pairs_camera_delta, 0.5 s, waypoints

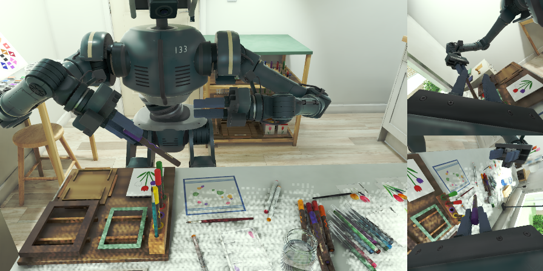R -156 -1 691, 76 55 36, 65 -56 -51, 15. L -13 -66 758, -100 3 -3, -1 46 89, 34. Base. Camera 601, 0 -88 -48

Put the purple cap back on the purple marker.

R: position x=+11 y=+57 z=+7 rotation rx=-10.8 ry=-24.2 rz=+18.2 grip=-15 | L: position x=+0 y=+0 z=+0 rotation rx=+0.0 ry=+0.1 rz=+0.0
